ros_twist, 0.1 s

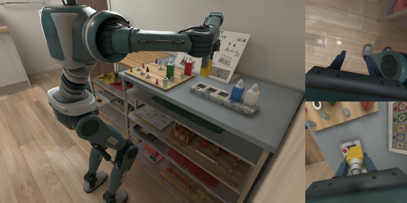R 500 -388 1006, 0 0 -100, 100 -4 0, 42. L 143 289 462, -1 -1 -100, -1 -100 1, 61. Base. Camera -311 -790 1309, 61 59 -53, 70 -71 1

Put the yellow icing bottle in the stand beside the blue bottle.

right_twist: {linear: {x: -0.042, y: -0.233, z: -0.045}, angular: {x: 0.02, y: 0.00, z: 0.08}}
right_gripper: {position: 0.036}
left_twist: {linear: {x: 0.000, y: 0.000, z: 0.000}, angular: {x: 0.00, y: 0.00, z: 0.00}}
left_gripper: {position: 0.061}
cmd_vel: {linear: {x: 0.000, y: 0.000}, angular: {z: 0.00}}
